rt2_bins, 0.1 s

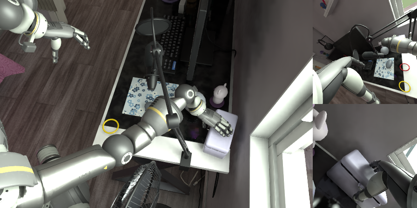R 805 -232 65, 2 -27 -96, 56 -80 23, 81, tips 14 6 107, 14 108 93, 2 111 94, -12 103 94, -24 91 84. L 456 88 413, 0 0 -100, -100 0 0, 81, tips 13 10 103, 18 -89 104, 3 -90 105, -11 -90 102, -24 -88 86. Camera 382 -460 957, 29 42 -86, 83 -56 0

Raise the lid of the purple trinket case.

0 129 127 130 126 127 129 0 127 127 127 128 129 127 128 128 127 128 129 127 128 129 127 128 128 128 128 128 128 0 128 128 128 128 128 128 128 128 128 128 128 128 128 128 128
